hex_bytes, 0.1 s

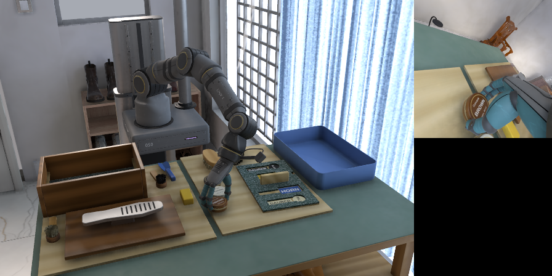R 12 623 951, 1 100 0, -77 1 -64, 48, tips 13 9 105, 18 70 106, 3 70 105. Base. Camera 659, -1 41 91, 100 3 0

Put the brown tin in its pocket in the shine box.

76487C7677FF80281F99980280C7FA8007F27FF8007F17FD800800800
